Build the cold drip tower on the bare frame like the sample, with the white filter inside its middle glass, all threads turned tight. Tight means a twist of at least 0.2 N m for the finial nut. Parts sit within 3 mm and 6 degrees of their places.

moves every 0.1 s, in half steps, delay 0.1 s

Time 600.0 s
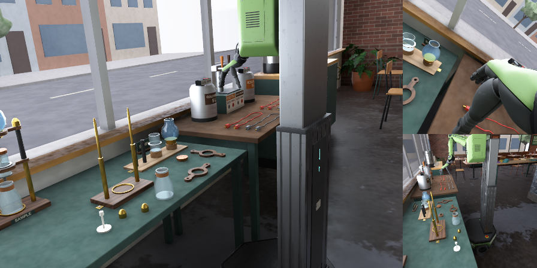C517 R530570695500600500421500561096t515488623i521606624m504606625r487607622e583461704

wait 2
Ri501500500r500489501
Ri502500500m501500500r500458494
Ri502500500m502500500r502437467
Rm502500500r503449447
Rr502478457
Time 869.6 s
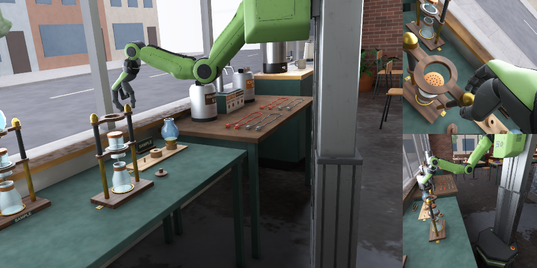C517 R420566583520598503405519525035t515522624i523572625m506572626r490540566e501534561

R498504496512470495500
R500502497506484497500
Rt500502500i500497500m500496500
Rt500504500i500495500m500494500
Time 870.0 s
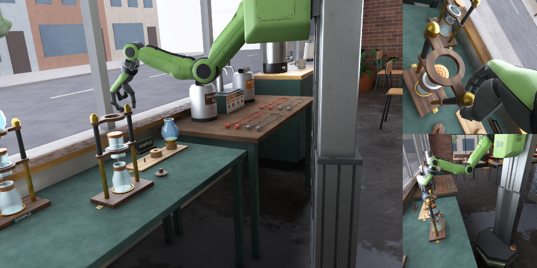C517 R420567583522597514403521508035t515522624i523572625m506572626r490540566e501534560

R500500500500500500500i500495500
Rt500504500i500499500m500494500
Rt500503500m500494499
Rt500503500m500497499
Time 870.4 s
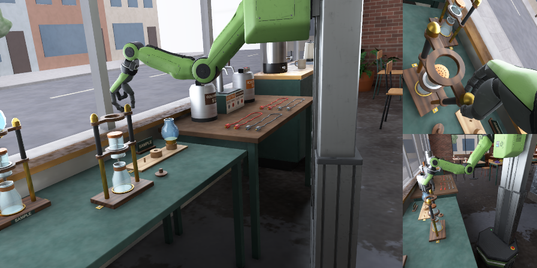C517 R420567583522597514403521508025t515527624i524569626m506565626r490540566e501534560

Ri500496499m500497498
Rt501516495i499490497m500491496r500500498
Rt502528489i498484495m499485493r500500497
Rt503533486i498481494m499483492
Rm499483493r500500497
R501500499496510502500i498481494r500500497
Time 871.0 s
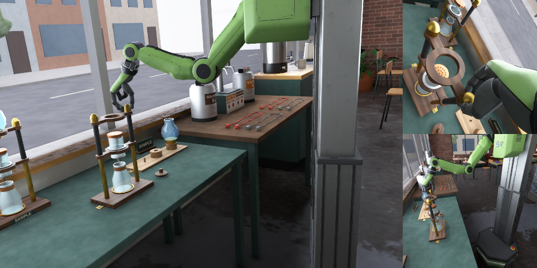C517 R420567584522597514402521508022t516529624i523569625m506564625r490541563e501534560

R500500500492522503500t502531487
R501500501486534504500r500500497
R501500501482544505500
R502500504481550507500t504531487i499486496m499482492r500501497
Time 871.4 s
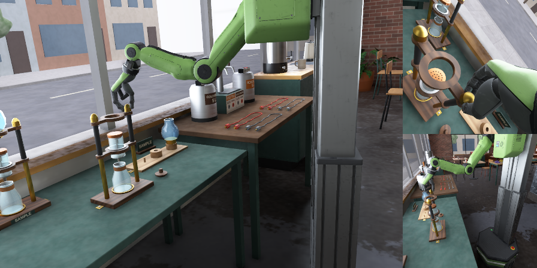C517 R420567584519598500406518529020t513530624i523564625m506564625r490541559e502535561

R503500503479552508500
R504500504479552508500t509531487i498488496r500501498
R503500506481550507500
R504500504483542507500t512531487r499501499
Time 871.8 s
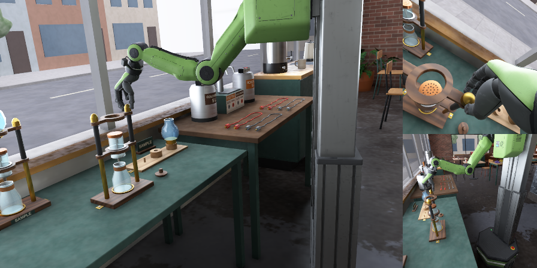C517 R420567584509598481420518556019t509530623i524563625m505565626r490542557e504536562

R504500501488530505500
R500502500493516502500t514530487m501481491r500501499
hold
R500500497499502499500
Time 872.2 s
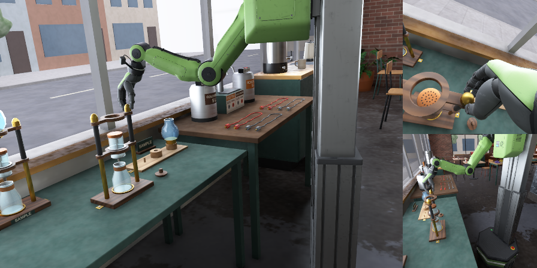C517 R420567584502596473431520569018t509531623i524563625m506564625r490543556e505537563

Rt514530487i497487495
Rt512525491i497489496m498484493
Rt505510498i499496499m499494498
Rt500499500i500501500m500501500
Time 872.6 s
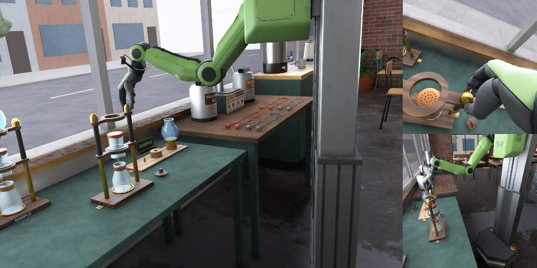C517 R420567584502596473431520569019t509531623i524564625m506564625r490543556e505537563

Rt501498500i500502500m501502500
Rt501497500i500503500m501504500
Rt501496500i500504500m501505500
Rt503493500i500507500m500507500r500498504
